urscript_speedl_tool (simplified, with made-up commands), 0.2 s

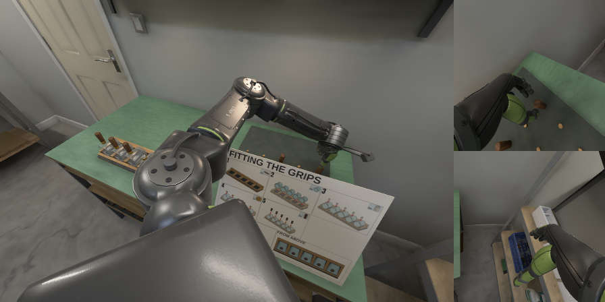R 518 111 -59, 0 100 0, 91 0 41, 96, tips 15 -12 123, 21 106 124, 4 106 125, -13 107 122, -28 104 102. L 401 530 443, 1 100 0, -66 0 -75, 35, tips 15 -22 124, 24 -72 125, 6 -72 125, -10 -40 66, -21 -39 60. Base. Head 66 46. Camera 615, 0 72 69, 100 0 0

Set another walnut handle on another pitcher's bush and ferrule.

right: speedl(in_tool([0.000, 0.000, 0.000, 0.00, 0.00, 0.00]), a=5)
right: rq_move(0)
right: set_thumb([0.000, 0.000, 0.000])
right: set_index([0.000, 0.000, 0.000])
right: set_middle([0.000, 0.000, 0.000])
right: set_ring([0.000, 0.000, 0.000])
right: set_little([0.000, 0.000, 0.000])
left: speedl(in_tool([0.001, 0.002, 0.005, 0.00, 0.00, 0.00]), a=5)
left: rq_move(162)
left: set_thumb([0.000, 0.000, 0.000])
left: set_index([0.000, 0.000, 0.000])
left: set_middle([0.000, 0.000, 0.000])
left: set_ring([0.000, 0.000, 0.000])
left: set_little([0.000, 0.000, 0.000])
set_base([0.000, 0.000, 0.00])
set_head([0.00, 0.00])
